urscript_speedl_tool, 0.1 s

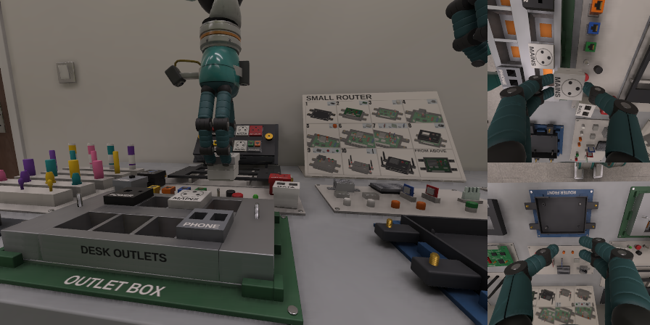R 264 -83 202, 0 100 0, -99 0 11, 30, tips 0 -24 146, 12 23 147, -12 23 147. L -33 34 313, 0 100 0, 14 0 99, 40, tips 0 29 145, 12 -28 146, -12 -28 146. Base. Camera 133, 0 16 99, 100 0 0

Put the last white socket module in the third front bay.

speedl(in_tool([0.000, 0.000, 0.000, 0.00, 0.00, 0.00]), a=5) # right
rq_move(193) # right
set_thumb([0.000, 0.000, 0.000]) # right
set_index([0.000, 0.000, 0.000]) # right
set_middle([0.000, 0.000, 0.000]) # right
speedl(in_tool([0.056, -0.218, 0.000, 0.00, 0.00, 0.00]), a=5) # left
rq_move(205) # left
set_thumb([0.000, 0.000, 0.000]) # left
set_index([0.000, 0.000, 0.000]) # left
set_middle([0.000, 0.000, 0.000]) # left
set_base([0.000, 0.000, 0.00])
